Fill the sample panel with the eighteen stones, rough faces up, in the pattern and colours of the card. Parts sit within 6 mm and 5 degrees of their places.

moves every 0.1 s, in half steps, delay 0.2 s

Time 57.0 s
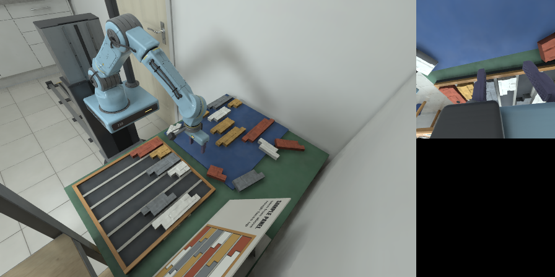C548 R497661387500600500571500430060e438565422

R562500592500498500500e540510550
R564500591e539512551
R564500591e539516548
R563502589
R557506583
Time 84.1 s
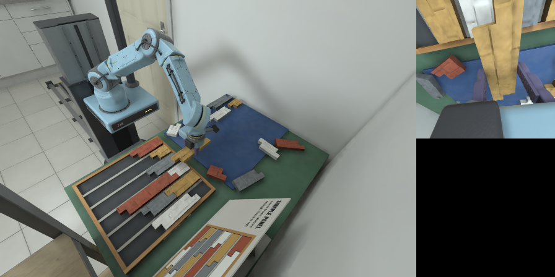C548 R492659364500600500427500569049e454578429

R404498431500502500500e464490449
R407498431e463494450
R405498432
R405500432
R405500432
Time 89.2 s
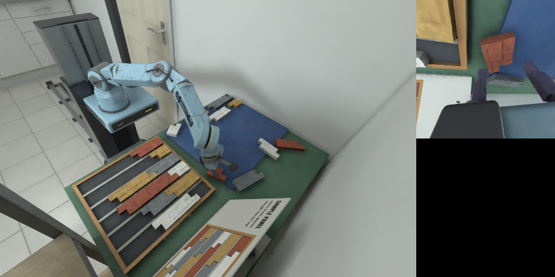C548 R519666348524597491535500594060e464604421

R499526496
R499530496500502500500
R499526499
R500518503
R501512501
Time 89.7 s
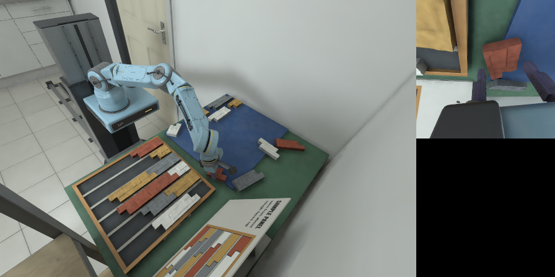C548 R518671347524597491536500593060e465606420

R500506500
hold
hold
hold
R500500500500500500483
hold
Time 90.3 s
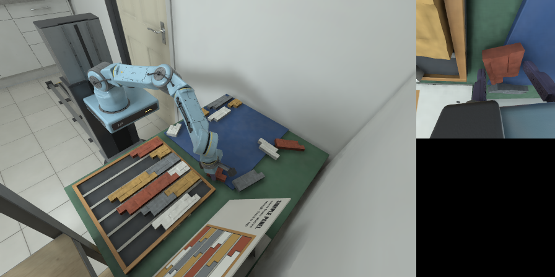C548 R518673347524597491536500593060e465607420

hold
hold
hold
hold
R500490500499500501490
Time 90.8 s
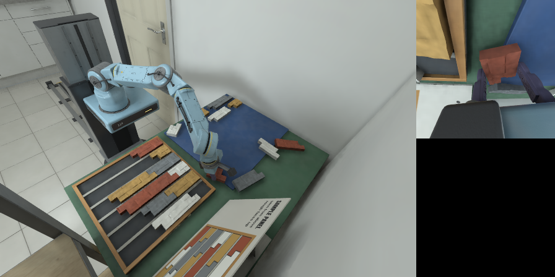C548 R518673347524597491536500593049e465607420

R500474500
R500466500500486500500
R497470500501464499500
R496476498501442499500
R494480500500426500500
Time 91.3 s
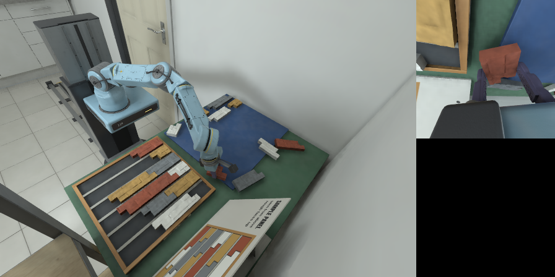C548 R518667347525597494524500597049e463604419

R493484501500418500500
R492488500500416500500
R490490498500414500500
R487492498501414501500
R481492503501414501500
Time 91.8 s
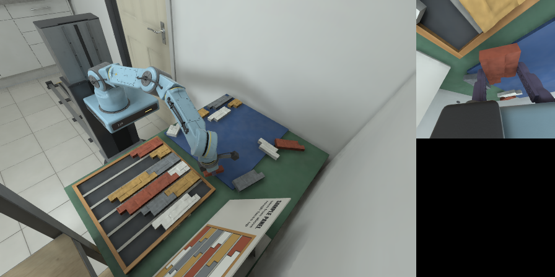C548 R516663347523597512451501587049e456606406

R473494512500412500500
R467494517500414500500
R465496518501416501500
R465498513501414501500
R467498511500414500500
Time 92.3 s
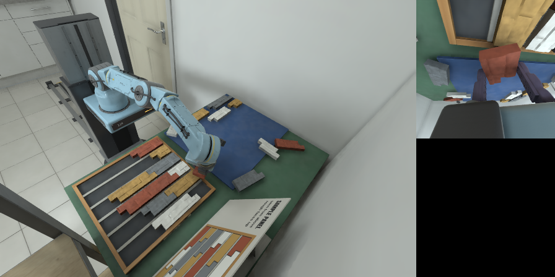C548 R509661350507597525403500525049e452612398

R471498507500416500500
R474500505500414503500
R477502499500414503500
R483500496500414500500
R486498491500414500500
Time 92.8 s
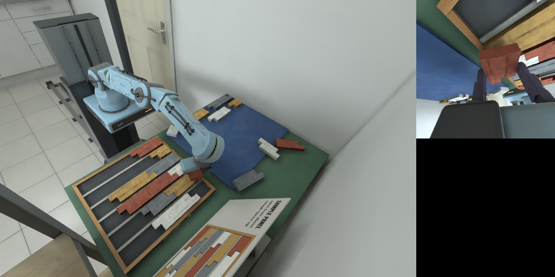C548 R501661351486597522415500447049e452612399

R491500484500414500500
R495500480500414500500
R498500477500416500500
R503500473500414500500
R507500469500414500500
